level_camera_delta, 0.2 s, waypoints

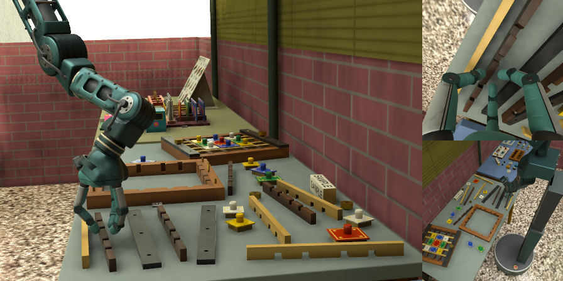R -223 397 1183, 1 100 0, 96 -1 27, 26, tips 0 -24 151, 17 10 151, -17 10 151. Base. Camera 438, -1 19 98, 100 3 0

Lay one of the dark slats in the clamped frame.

R500509500500500500499t500503500i499499500m502499500
